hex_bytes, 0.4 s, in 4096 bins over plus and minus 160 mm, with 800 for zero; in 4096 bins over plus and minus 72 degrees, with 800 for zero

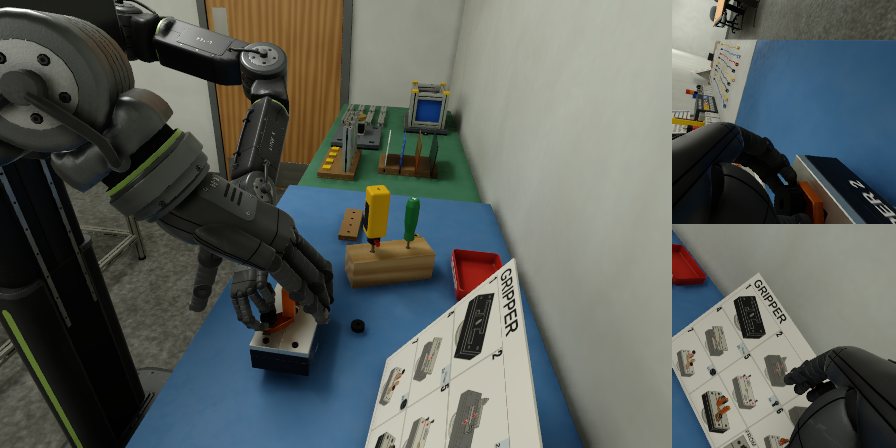R -58 223 247, 0 100 0, 100 0 10, 81, tips 13 -10 103, 18 89 104, 3 90 105, -11 90 102, -24 88 86. L -102 462 472, 44 89 -14, 33 -1 95, 25, tips 13 -23 104, 20 -61 105, 5 -60 105, -8 -34 55, -18 -32 50. Base. Camera 570, 1 51 86, 100 -3 0

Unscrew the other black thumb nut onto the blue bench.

8087FD7FC8008008000008008008008008008008008008008008008008008008007EE7EC7F65F77FA405ECB80C7837DF7F38397F380183F7F28008027D280C7FD7D9800800800
